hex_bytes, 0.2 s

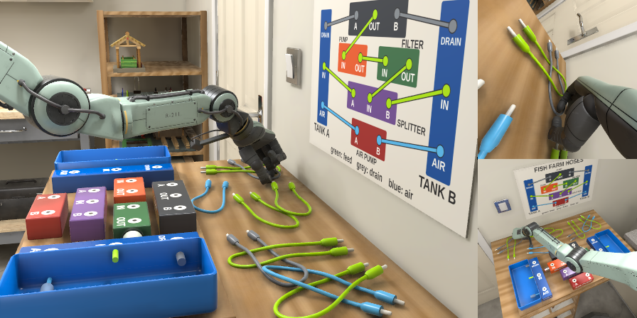R 82 369 1202, 49 86 -10, 25 -4 97, 6, tips 22 38 128, 24 74 130, 8 52 89, -13 49 79. Base. Camera 371, 0 25 97, 100 0 0

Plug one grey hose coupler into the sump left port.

7F97FE7F8800800800F517FE81D8048037E97FC800800800800800800800800800
